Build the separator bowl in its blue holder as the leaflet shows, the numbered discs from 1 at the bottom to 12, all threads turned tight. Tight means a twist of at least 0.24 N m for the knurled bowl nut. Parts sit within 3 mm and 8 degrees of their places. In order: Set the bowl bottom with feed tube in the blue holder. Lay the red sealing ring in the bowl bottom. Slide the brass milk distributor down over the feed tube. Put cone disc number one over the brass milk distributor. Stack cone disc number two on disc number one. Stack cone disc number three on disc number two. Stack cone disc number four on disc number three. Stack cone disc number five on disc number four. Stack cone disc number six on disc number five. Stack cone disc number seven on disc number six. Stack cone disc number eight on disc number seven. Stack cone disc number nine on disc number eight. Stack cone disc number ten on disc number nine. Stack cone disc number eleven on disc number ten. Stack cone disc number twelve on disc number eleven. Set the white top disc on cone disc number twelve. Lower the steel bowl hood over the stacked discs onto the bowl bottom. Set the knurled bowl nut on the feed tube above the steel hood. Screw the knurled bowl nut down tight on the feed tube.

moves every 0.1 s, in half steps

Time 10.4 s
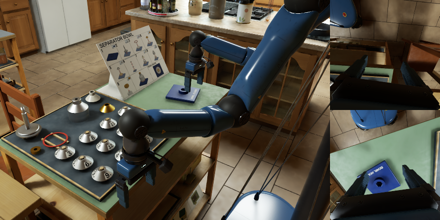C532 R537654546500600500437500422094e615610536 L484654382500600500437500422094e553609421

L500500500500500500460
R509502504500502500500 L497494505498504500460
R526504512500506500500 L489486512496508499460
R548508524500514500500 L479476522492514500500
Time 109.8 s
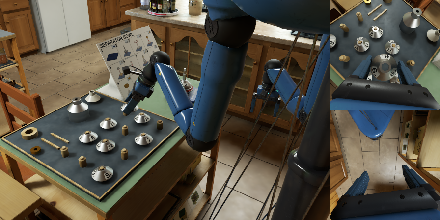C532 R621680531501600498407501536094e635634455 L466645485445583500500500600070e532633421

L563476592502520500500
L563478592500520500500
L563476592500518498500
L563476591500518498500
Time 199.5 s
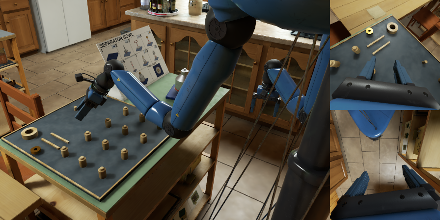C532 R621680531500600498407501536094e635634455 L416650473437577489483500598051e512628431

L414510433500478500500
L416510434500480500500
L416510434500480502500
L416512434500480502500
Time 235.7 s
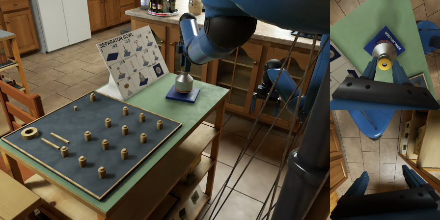C532 R621680531500600498407501536094e635634455 L527640567500600499541499409044e533588488

L500498500500396500500
L500500500500396502500
L500500500500420502500
L500500500502462500500
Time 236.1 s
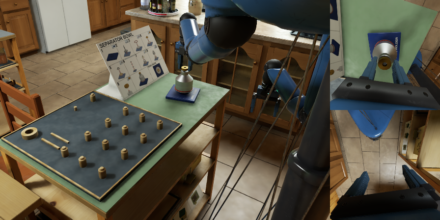C532 R621680531500600498407501536094e635634455 L527640568500600500588500452044e533588488

L500500498
hold
L500498500500502500482
hold
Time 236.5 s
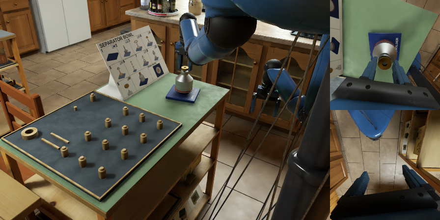C532 R621680531500600498407501536094e635634455 L527640567500600500588500453044e533589488

L500500500
hold
hold
hold
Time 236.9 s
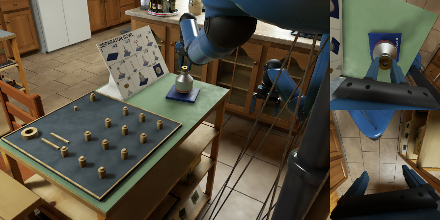C532 R621680531500600498407501536094e635634455 L527640567500600500588500453033e533589488

hold
hold
L500500498500522500490
L500500498500564500500
L500500498498594500500
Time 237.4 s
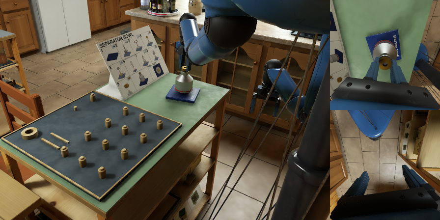C532 R621680531500600498407501536094e635634455 L527640567500600500569500428033e533589488

L500500500498602500500
L500500498500604500500
L502500498500604500500
L502500498500604500500
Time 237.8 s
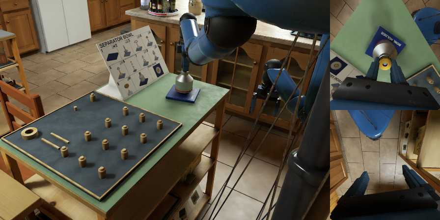C532 R621680531500600498407501536094e635634455 L527640567499600500498500400033e533589488

L500500498498604500500
L500500498498602498500
L500500498498602498500
L502500498498604500500
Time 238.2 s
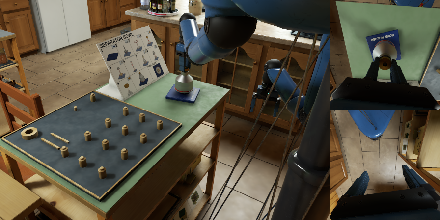C532 R621680531500600498407501536094e635634455 L527640568500600500428500431033e533589488

L502500498498604500500
L500500498498604498500
L500500498498604498500
L502500498498604498500
